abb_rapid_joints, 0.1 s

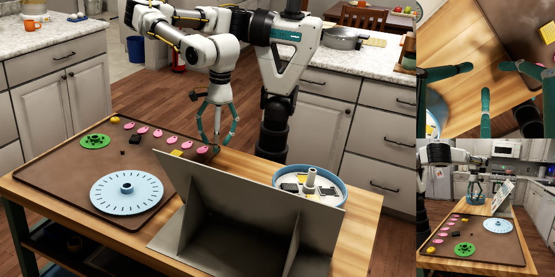R joints 106 35 -101 99 -80 85 41, 496 -68 123, 1 1 -100, -93 -37 -1, 47, tips 0 -30 200, 26 15 199, -26 15 200. Torso joints 341. Base. Camera 1444 299 728, -80 -33 -50, -41 91 5
MoveAbsJ [106.1,35.3,-101.0,99.5,-80.1,84.6,40.9], vmax, fine, tool0;
g_MoveTo 47.4;
Set_thumb [0.0,-29.9,199.8];
Set_index [26.4,15.1,199.1];
Set_middle [-26.1,14.8,199.7];
Set_torso [340.6];
Set_base [0.0,0.0,0.0];

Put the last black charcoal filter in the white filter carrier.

MoveAbsJ [106.4,46.9,-103.0,105.4,-81.7,84.7,36.1], vmax, fine, tool0;
g_MoveTo 47.2;
Set_thumb [0.0,-29.9,199.9];
Set_index [26.5,15.3,199.1];
Set_middle [-26.1,14.7,199.8];
Set_torso [341.9];
